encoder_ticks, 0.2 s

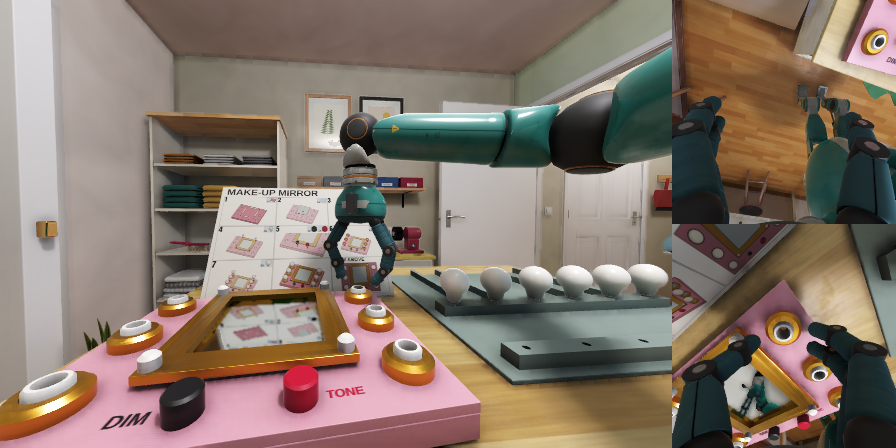R joints 96 62 -60 95 -90 97 10, 537 -200 80, 1 0 -100, -71 -70 -1, 51, tips 0 -34 145, 12 34 147, -12 33 146. L joints 28 120 22 127 -52 91 -40, 320 301 218, 0 0 -100, 0 -100 0, 126, tips 0 75 145, 12 -74 147, -12 -74 147. Torso joints 414. Base. Head -20 2. Camera 186 -31 174, 94 -34 -3, -34 -94 0
3143,2756,1371,3133,1023,3148,2159,51,0,-34,145,12,34,147,-12,33,146,2365,3416,2293,3496,1460,3083,1595,126,0,75,145,12,-74,147,-12,-74,147,414,0,0,2048,1822,2066

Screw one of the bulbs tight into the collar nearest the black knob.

3169,2793,1374,3148,1059,3166,2083,55,0,-36,145,12,36,147,-12,35,146,2366,3417,2294,3496,1460,3084,1595,126,0,75,145,12,-74,147,-12,-74,147,414,0,0,2048,1823,2067
